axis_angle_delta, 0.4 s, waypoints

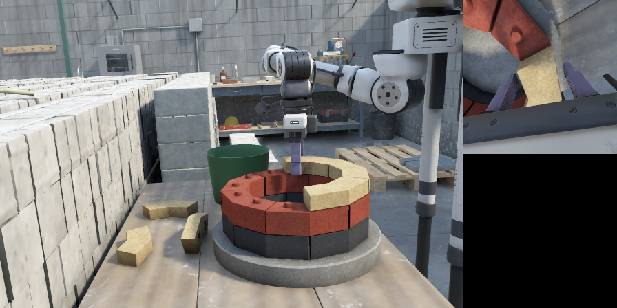R 489 192 146, -1 0 -100, -5 -100 0, 72. Base. Camera 455 1151 389, 19 -96 -22, -98 -18 -5

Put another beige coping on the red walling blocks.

position: 0.0 0.0 0.6; rotation: 0.40 0.90 -0.16 0.1
